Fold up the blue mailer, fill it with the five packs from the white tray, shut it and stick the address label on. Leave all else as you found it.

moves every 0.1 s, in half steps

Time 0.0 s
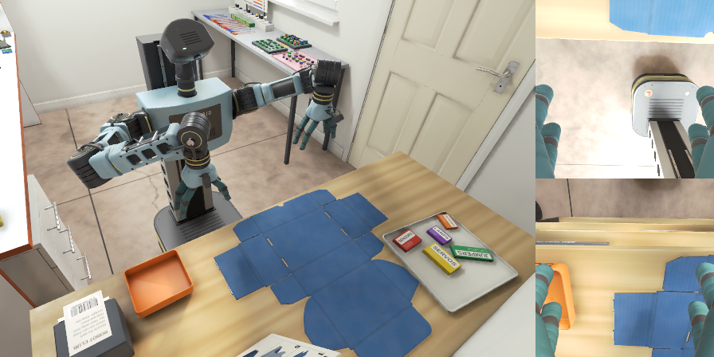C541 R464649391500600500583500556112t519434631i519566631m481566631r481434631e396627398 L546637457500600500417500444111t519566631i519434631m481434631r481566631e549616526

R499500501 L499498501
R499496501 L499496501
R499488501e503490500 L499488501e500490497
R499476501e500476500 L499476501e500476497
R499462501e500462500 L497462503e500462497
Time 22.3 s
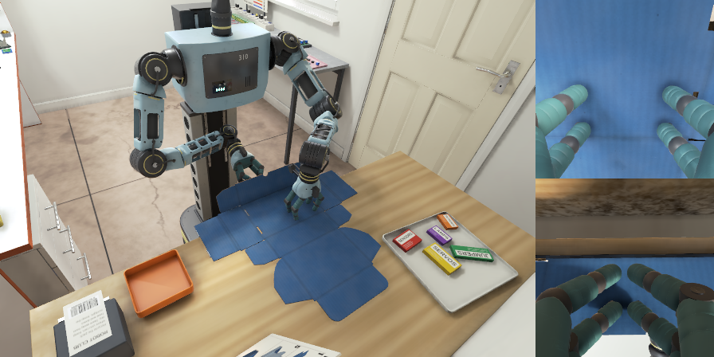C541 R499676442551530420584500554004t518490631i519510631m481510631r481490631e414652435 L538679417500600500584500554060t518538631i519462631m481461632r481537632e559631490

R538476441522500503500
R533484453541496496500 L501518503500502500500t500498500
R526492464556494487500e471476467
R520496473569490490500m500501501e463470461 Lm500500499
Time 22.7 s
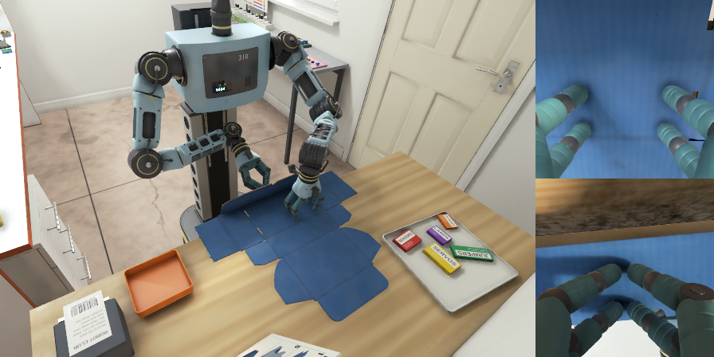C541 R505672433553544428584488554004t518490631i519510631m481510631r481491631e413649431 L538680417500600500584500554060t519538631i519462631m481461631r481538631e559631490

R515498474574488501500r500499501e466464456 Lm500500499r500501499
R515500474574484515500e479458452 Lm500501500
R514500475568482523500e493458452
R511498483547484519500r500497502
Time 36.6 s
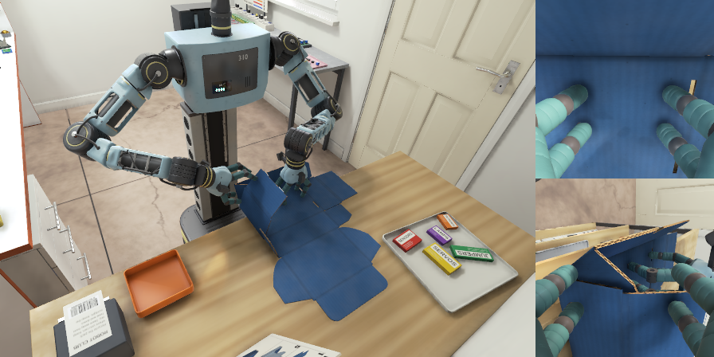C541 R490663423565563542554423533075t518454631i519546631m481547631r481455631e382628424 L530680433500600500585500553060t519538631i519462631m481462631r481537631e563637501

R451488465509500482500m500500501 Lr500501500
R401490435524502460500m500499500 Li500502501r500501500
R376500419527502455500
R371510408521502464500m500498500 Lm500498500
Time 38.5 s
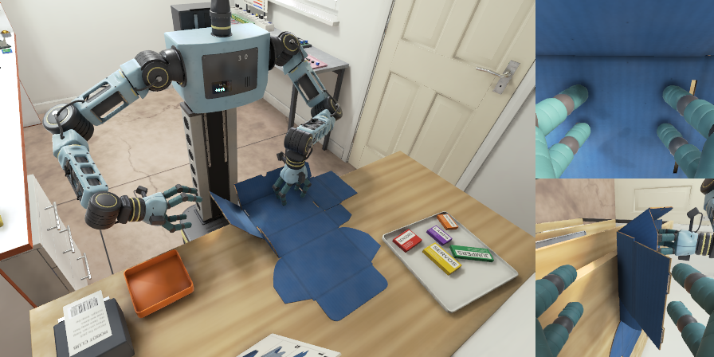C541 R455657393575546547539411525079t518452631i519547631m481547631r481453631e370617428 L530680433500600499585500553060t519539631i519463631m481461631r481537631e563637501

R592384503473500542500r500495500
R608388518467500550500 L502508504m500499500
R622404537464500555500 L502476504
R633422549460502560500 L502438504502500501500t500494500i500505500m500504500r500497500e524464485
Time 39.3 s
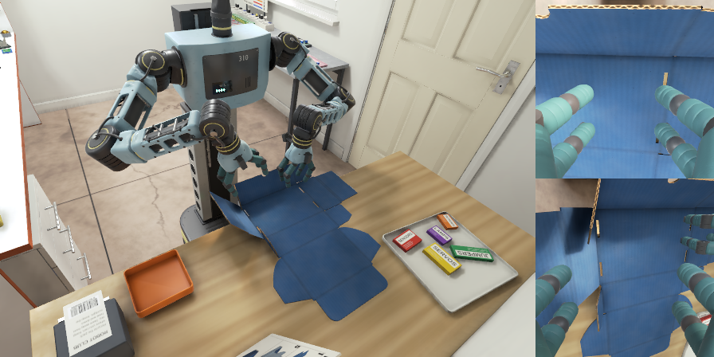C541 R496638406527595518580468550085t518449631i519550631m481551631r481449631e408617405 L531663439490599493584512553047t519531631i519468632m481466631r481534632e573628504

R636560556467500547500e685468485 L535450626467502557500t500495500i500505500m500505500r500495500
R626578542472500539500 L538466642461502563500t500495500i500506500m500505500r500495500
R613594521479500529500 L532490648457504565500t500495500i500506500m500506500r500494500
R599604505485500519500 L522512641454506563500t500495500i500506500m500506500r500494500
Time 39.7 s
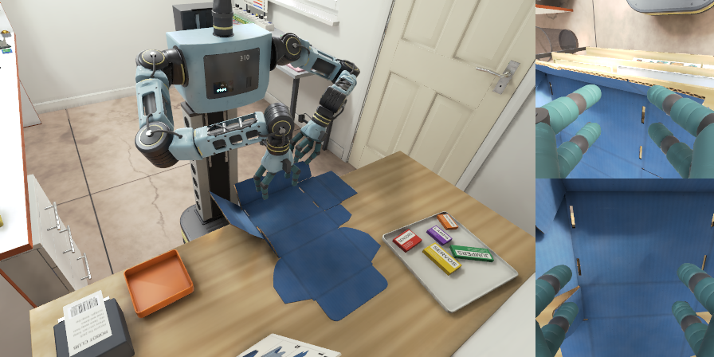C541 R515649411505600505584493553085t518449631i519550631m481551631r481449631e438613405 L536658459460588475575547547036t519526631i519473632m481471631r481529632e583617545

R574606496491500511500 L515538622449506555500t500495500i500506500m500506500r500494500
R550606492 L518560600449502545500t500495500i500507500m500506500r500494500
R532604492497500501500 L524578566455496532500t500495500i500506500m500506500r500494500
R517604497 L522588524468494520500t500495500i500507500m500506500r500494500
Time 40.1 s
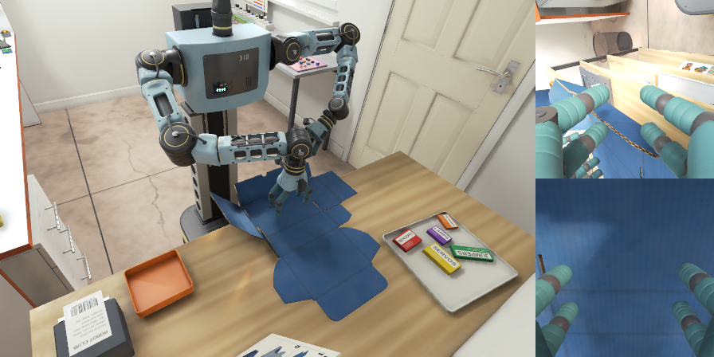C541 R526668410499600500584501554085t518449631i519550631m481551631r481449631e450616411 L538668477434559454555580524022t519519631i519481632m481478631r481522632e581589564

R506594499 L510574499481496511500t500495500i500507500m500506500r500494500
R499580502 L500546493490498505500t500495500i500507500m500506500r500494500
R494556501 Lt500495500i500506500m500506500r500494500
R494532501 Lt500495500m500506500r500494500
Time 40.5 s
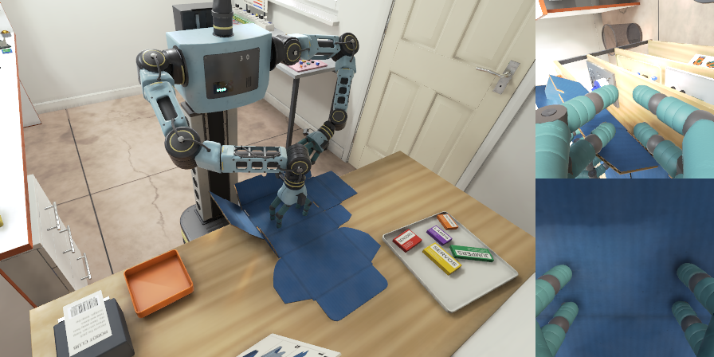C541 R527680410500600500584500554085t518449631i519551631m481551631r481449631e451621413 L539675476433554449552583519009t519513631i519488632m481485631r481515632e581597563

Lt500498500i500502499r500496499
Lt500490496i500516493m500515493r500484493
Rt501500501 Lt500499500i500502499m500502499r500498499
Ri500500501 Lt500493497i500511495m500511495r500489495
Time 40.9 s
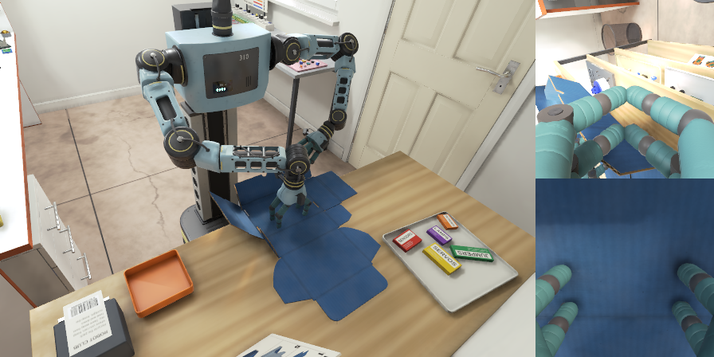C541 R527680410500600500584500554085t518449631i519551631m481551631r481449631e450622413 L539675476433554449552583519000t519508630i519494629m481493629r481507629e581597563

Lt500502501i500495502m500497502r500503502
Ri500500501 Lr500503502
hold
L499500497t500501501
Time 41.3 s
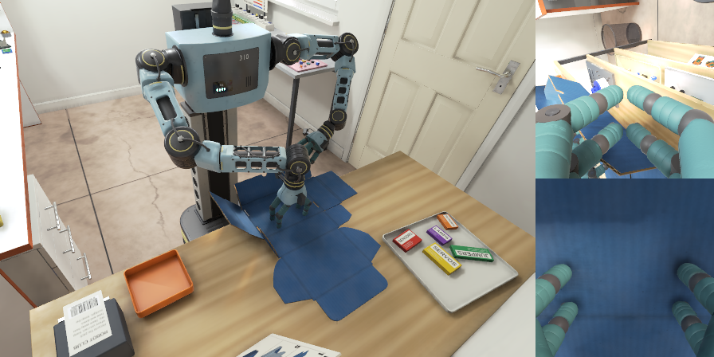C541 R527680410500600500584500554085t519449631i519551631m481551631r481449631e451621414 L539675476433554449552583519002t519509631i519491631m481491631r481509631e581597563

hold
hold
hold
hold
L511500476
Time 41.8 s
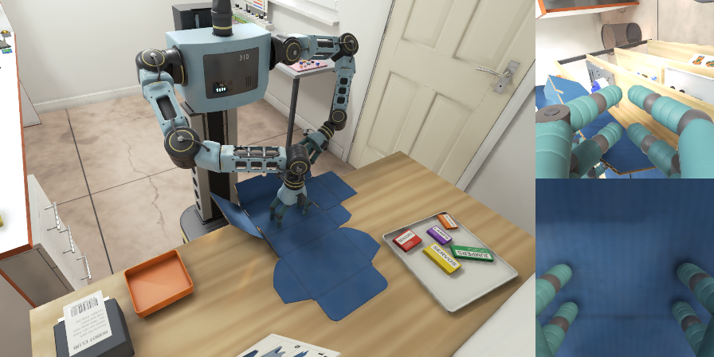C541 R527680410500600500584500554085t519449631i519551631m481551631r481449631e451622414 L539676476433554449552583519003t519510631i519490631m481491631r481510631e581598563

L525502452502500501500
L539502437
Rt501501501 L543498438
L537492436e505544467
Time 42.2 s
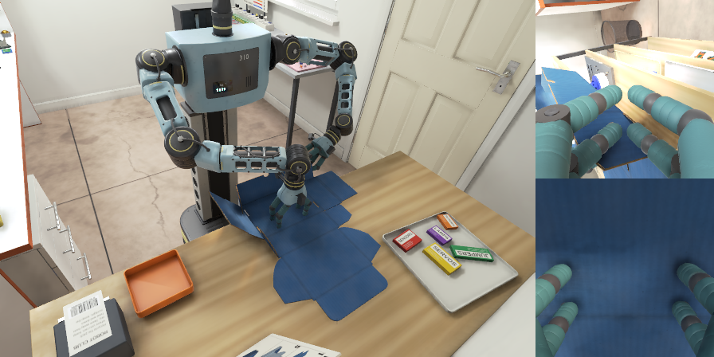C541 R527680410500600500584500554085t519449631i519551631m481551631r481449631e451622414 L544676467432554449551583520003t519510631i519490631m481490631r481510631e581606560

L525486433e506540461
Rt500501500 L507482428
L491480430m500499501
Rm500500501 L473480435
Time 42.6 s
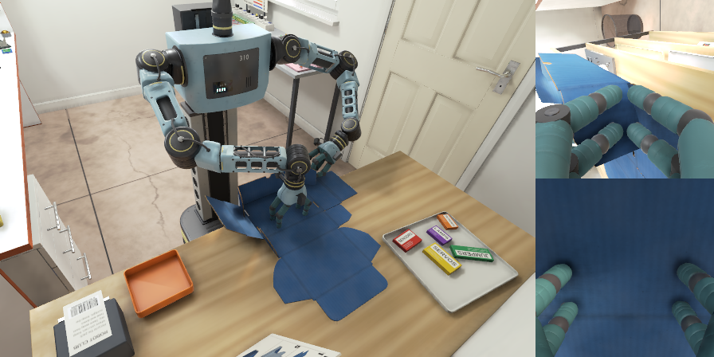C541 R527680410500600500584500554085t519449631i519551631m481551631r481449631e451622413 L547674456432554450552583520003t519510631i519490631m481491631r481510631e582613553

L462482441
L453486452
L447490460
Rm500499500 L443496467
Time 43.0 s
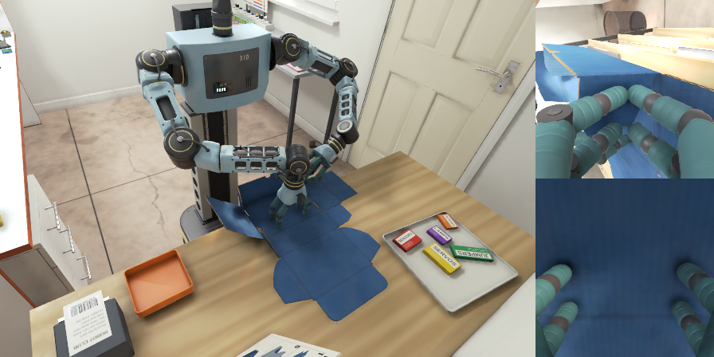C541 R527680410500600500584500554085t518449631i519551631m481551631r481449631e450622413 L541671448433554450552583520000t519510631i519495629m481490631r481510631e582618548

Rt501502500 L448496473i500493503
L496490488
L552478505m500500499
L598462519i500499500
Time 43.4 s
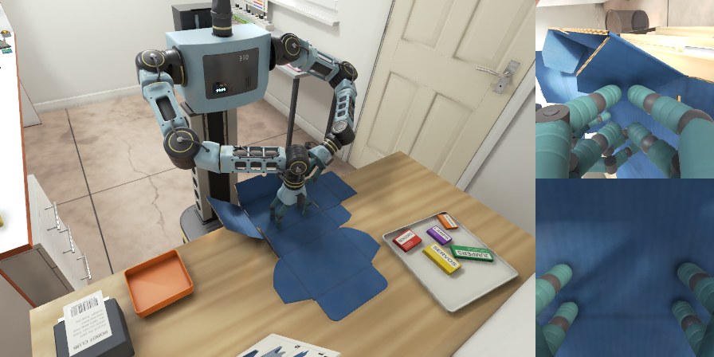C541 R527680410500600500584500554085t519449631i519551631m481551631r481449631e450622413 L538669444433554449552583520004t519510631i519489631m481490632r481510631e582619546

L611452525
L583460519i500501500
L546476511
Li500501500
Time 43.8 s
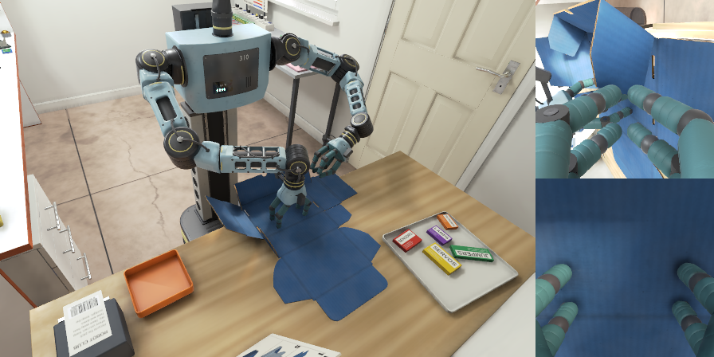C541 R527680410500600500584500554085t519449631i519551631m481551631r481449631e450622413 L553663448433554449552583520004t519510631i519489631m481490631r481510631e583614549

Ri500499500
hold
Rt500502501r500501501
hold
hold
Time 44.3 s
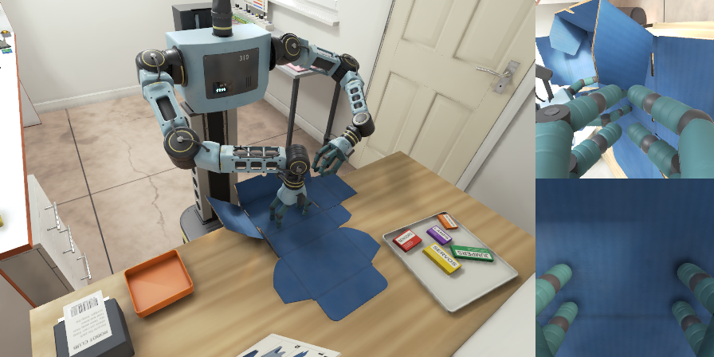C541 R527680410500600500584500554085t519449631i519551631m481551631r481449631e450622413 L554663448433554449552583520004t519510631i519490631m481490631r481510631e583613549

Ri500499501 L497502501
hold
hold
hold
Rr500501500 L515490491526478519500t500506500i500494500m500494500r500506500e505492489
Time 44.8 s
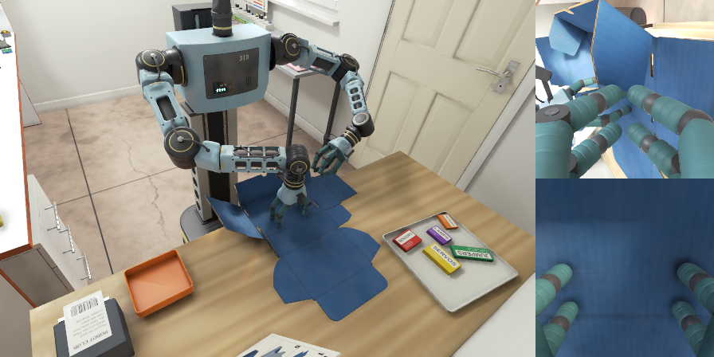C541 R527680410500600500584500554085t519449631i519551631m481551631r481449631e451622413 L553663448433554449552583520004t519510631i519490631m481490631r481510631e583614550

R493512503t500506500i500494500m500493500r500505500 L531480482554456538500t500518500i500482500m500482500r500518500
R491494506t500512500i500488500m500488500r500511500 L544472474573438553500t500527500i500471500m500471500r500529500
R481478514r500511500 L546472473581432558500t500527500i500472500m500472500r500528500
R460472536t500501500i500498500m500498500r500501500 L546470473580428560500
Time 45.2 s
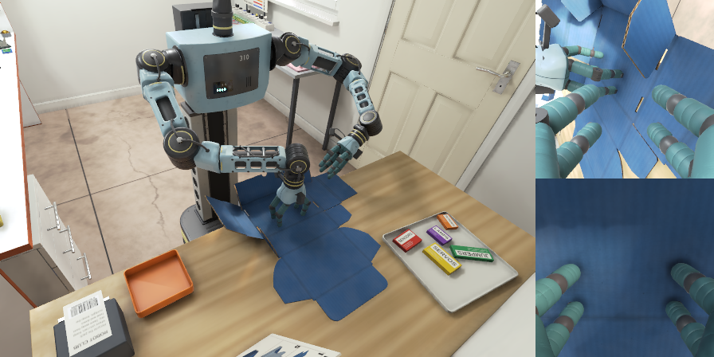C541 R526679411500600500584500554068t519459631i519543631m481543631r481457631e449622413 L560660445434555449518578560050t519534632i519467632m481467631r481533632e584612546

R437476556t500511499i500482498m500481498r500519498 L545468475580428560500i500490499
R429494564t500502500i500497500m500497500r500504500 L543468475580428560500
R434508557t500511499i500485499m500485499r500515499e450516489 L544470474579428562500
R456526538502502501500t500498500i500503500m500504500r500496500 L541474470577428565500t500501500e508494467
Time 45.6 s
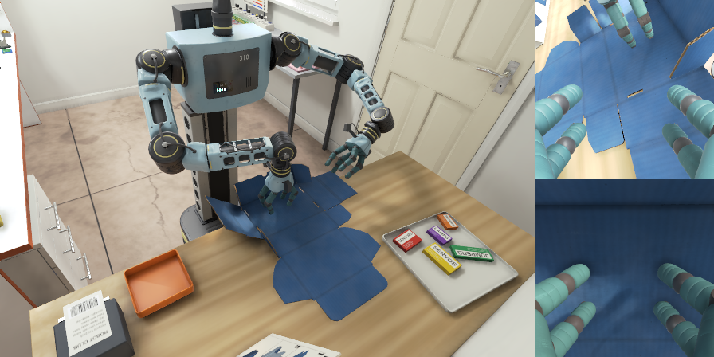C541 R516677420501600499584500554054t519464631i519534631m481534631r481466631e440624410 L568655440436556448465539585068t519542631i519458631m481458631r481542631e585611542

R474534521500502500500r500496500 L541476467573428567500e506492468
R488528511495500497500 L536480466570428572500
R491516506487500491500 L533484464568430576500
R491514506483500489500i500504500r500497500 L528488461564432581500
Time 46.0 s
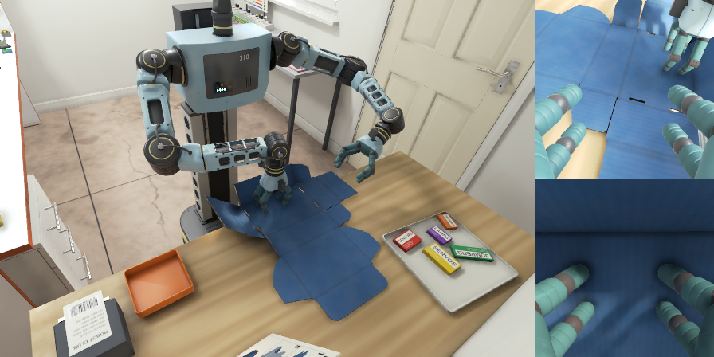C541 R514680422503600496585500553055t518463631i519535630m481536631r481464631e437625410 L575651434435552444428482567069t519543631i519457631m481457631r481542631e586610537

R491512506480500487500i500504501m500503500r500497500 L524492456562434584500
R492512504480500487500t500498500i500505501r500496500 L522496455559440582500
R492512504480500487500t500497501i500505501m500503501 L521504457554448578500
R494512506480500487500i500505501 L519520460542460563500
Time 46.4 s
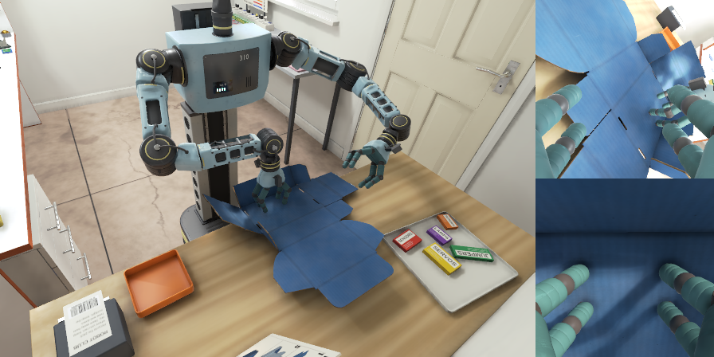C541 R513680423510598483585500553056t518463631i519536630m481537631r481463631e434626410 L579650427433541438433430525069t519543631i519457631m481457631r481542631e586613530

R495512504478500486500i500506501r500496501 L517538463531472547500
R495512504477500487500t501496501r500498501 L515558467518482526500
R493512503479500489500i500505501m500503501r500501501 L511568469
R494512501487500491500t501496500r500502500 L507554478
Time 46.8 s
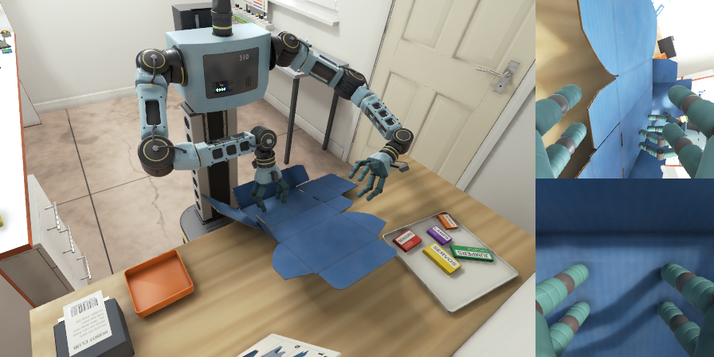C541 R513680424517595472585500553059t518463631i519537631m481537631r481460631e432627410 L582656422433536435448415507069t519543631i519457631m481457631r481542631e583618522

hold
R498510499m500503500
Ri500505500 L498502499
R499510497499500502500t500498500r500502499 L498502499500500500500
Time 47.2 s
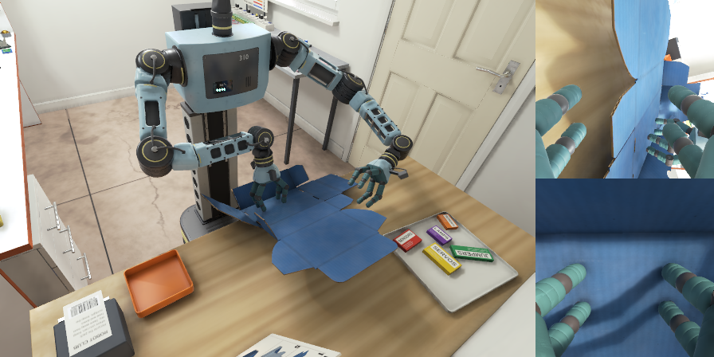C541 R513680424521593468585499553061t519461631i519538631m481538631r481461631e432627410 L583662420434536434448415506069t519543631i519457631m481457631r481542631e582620519

hold
hold
Rt499499500m500501500
Rr500499500 L487498494
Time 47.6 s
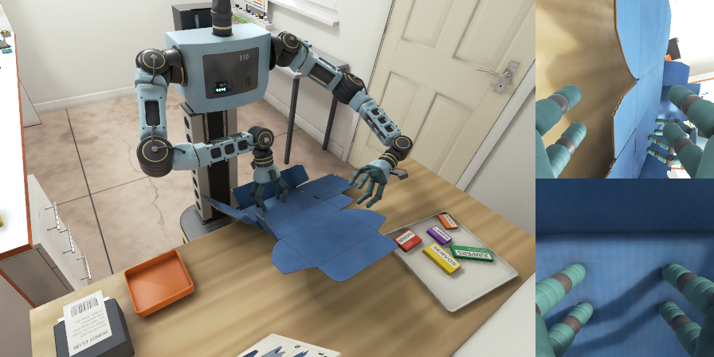C541 R513680424521593468585499553061t519461631i519538631m481539631r481463630e432627410 L582662420433536434448415506069t519543631i519457631m481457631r481542631e582620519

Rt499500500 L469498482
L451494473
L443486470501502498500
L448472478507510497500
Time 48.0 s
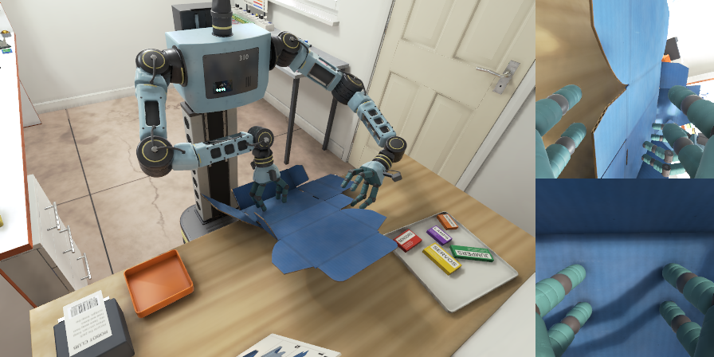C541 R513680424521593468585499553062t518461631i519538631m481539631r481462631e432627410 L575661415433536435448415506069t519543631i519457631m481457631r481542631e582621519

Rt500501500m500500501 L458456487512524493500
Ri500504500m500499500 L464454493515536484500
Rt500501501 L461460494511546472500
L455470492507552459500
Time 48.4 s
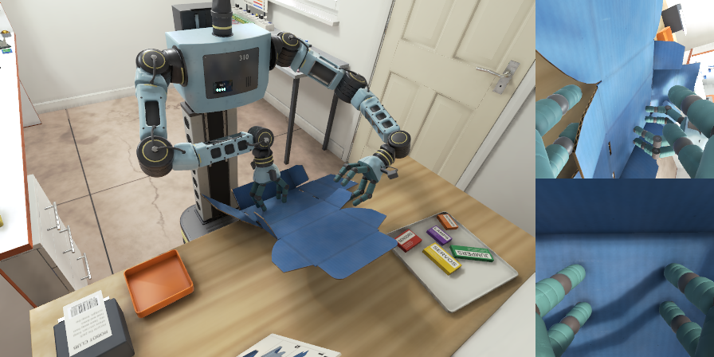C541 R513680424521593468585499553064t518460631i519541631m481539631r481462630e432627410 L568654414426548452441420512069t519543631i519457631m481455631r481543631e582616512

Rt500502501i500502501r500500501 L451476491504556454500
Ri500498500 L456482495504548462500
Rt500503500i500497500 L466492501502532475500m500503501
Ri500496500m500499501 L476500508m500504501
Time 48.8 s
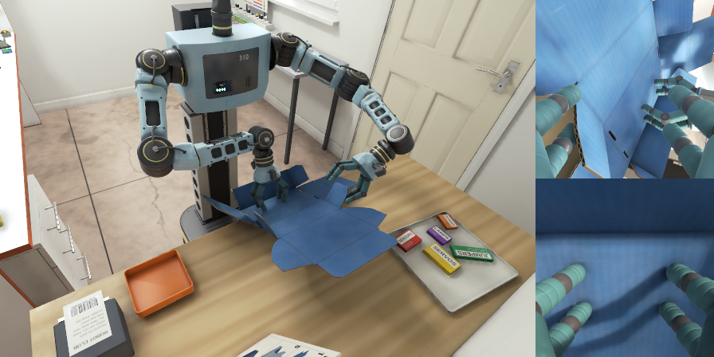C541 R513680424520592468585500553065t518460632i519542631m481539631r481462631e432627410 L562652414428563471431433527069t519543631i519457631m481454631r481543631e581610503

Rt500503500i500495500 L479508517m500505501
Rt500504500i500495500 L483508518
Ri500495500 L488506514m500506501
Ri500495500 Lm500506500
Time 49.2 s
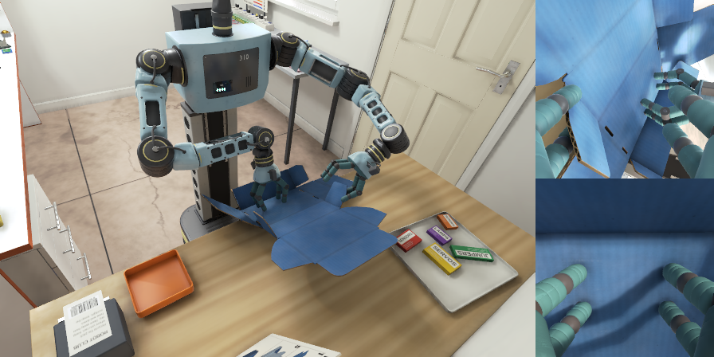C541 R513680424520592468585500553061t518462631i519539631m481539631r481462631e432627410 L560653417428564472430434528069t519543631i519457631m481455631r481543631e582611506

Rt500503499 Lm500506500
Lm500506500
Lm500506500
Rt500499500m500499501 Li500499500
R498510496504500505500 L499500502m500506500
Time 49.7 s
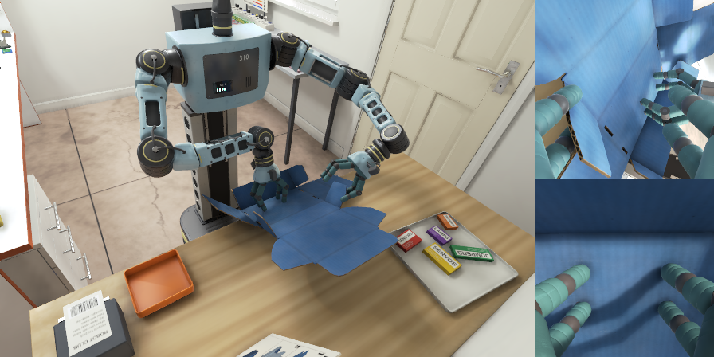C541 R513680424521592468585499553057t518465631i519537631m481538631r481461631e432627410 L560653417428564472430434528069t519543631i519458631m481456631r481543631e582611506

R500512493512500510500t500498501i500498500 L498502506
R501512491522500517500r500501500 L497506512499500502500m500507500
R502512489529500521500t500499500 L493510517494504501500
R502512489533500522500i500499500 L491514521491508503500
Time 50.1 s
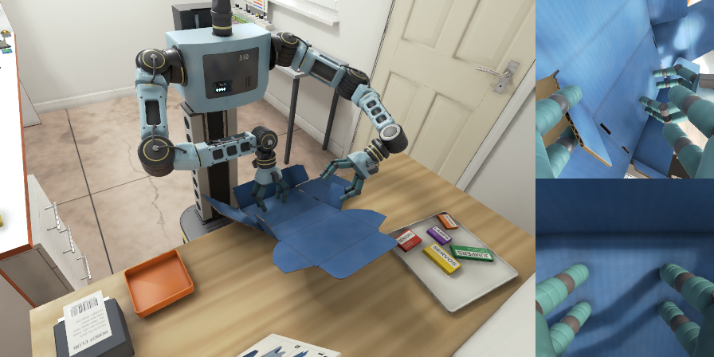C541 R513680424515596477584500554057t518463631i519536631m481538631r481461631e433626410 L559654419428563472431434529069t519543631i519457631m481456631r481543631e582611508

R502512489533502522500i500501500r500502500 L487518527486514503500
R501512491532502521500t500499500i500502500 L482518534483518503500
R501512491527502518500 L478516541482520502500e507508533
R500514493520502513500i500502500r500502501 L472514546480524501500m500509500
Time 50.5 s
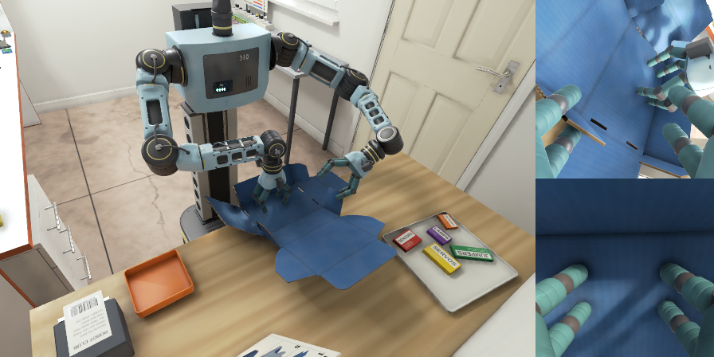C541 R513680423504600495584499554059t518462631i519537631m481538631r481461631e436626410 L557657423425560473435437542070t519543631i519457631m481455631r481543631e583614513

L470514550483526501500
L465514549484528499500
L465516546485528497500i500501501m500509500
L463522542486530496500
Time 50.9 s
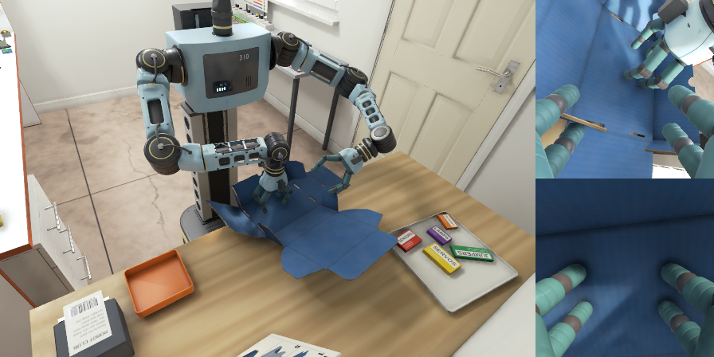C541 R513680423501600499584500554061t519461631i519538631m481538631r481463631e438625410 L553658431422559477441444558070t519543631i519456631m481456631r481543631e584614518

L460530543489530495500m500510500
Rm500498500 L461536537492528497500
L469534525497520501500m500510500
Rt500502501r500500501 Li500489500
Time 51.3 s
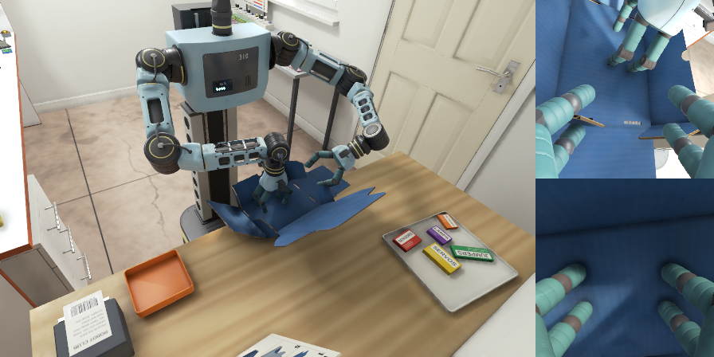C541 R513680423501600499584500554061t519461631i519538631m481538631r481463631e438625410 L549660438423562483447453571057t519543631i519470631m481457630r481543631e584615521

Li500483500
Li500478499
Ri500501501 Li500475499m500509502
Rr500499500 Li500472498
